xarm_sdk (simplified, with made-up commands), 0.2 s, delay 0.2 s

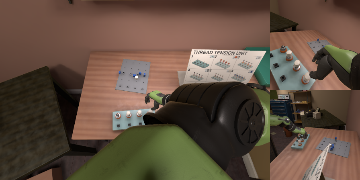R 243 -278 111, 5 24 -97, 98 -20 0, 34, tips 15 22 124, 24 71 126, 7 71 125, -10 40 66. Base. Head -40 62. Camera 100 -43 785, 36 -30 -88, -64 -77 0
arm.set_servo_cartesian([243.0, -277.5, 110.8, -179.9, -14.0, 78.5])
arm.set_gripper_position(301)
arm.move_thumb(14.8, 22.2, 124.1)
arm.move_index(24.1, 71.0, 125.5)
arm.move_middle(6.6, 71.3, 125.0)
arm.move_ring(-9.9, 40.3, 65.8)
base.move(0.0, 0.0, 0.0)
head.move(-40.0, 62.0)

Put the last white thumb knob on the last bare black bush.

arm.set_servo_cartesian([273.9, -287.4, 112.4, -180.0, -10.6, 68.2])
arm.set_gripper_position(302)
arm.move_thumb(15.0, 22.0, 124.0)
arm.move_index(24.1, 71.1, 125.5)
arm.move_middle(6.6, 71.4, 124.9)
arm.move_ring(-9.9, 40.8, 65.4)
head.move(-39.9, 62.0)
